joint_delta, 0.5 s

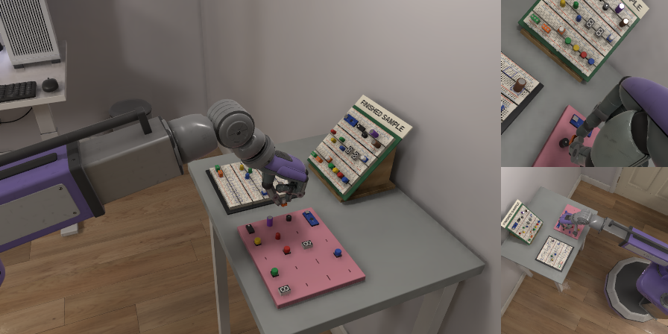R joints -20 99 111 -2 -62 3, 702 246 872, 0 -1 -100, 96 30 0, 0, tips 15 38 121, 16 59 121, 7 34 79, -8 31 72, -17 31 64. Torso joints 480. Camera 597 -387 1379, 5 83 -56, 100 -7 -1

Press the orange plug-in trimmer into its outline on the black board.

R390503484428485620500t500503499i500497499m500500500r500500499l500500501
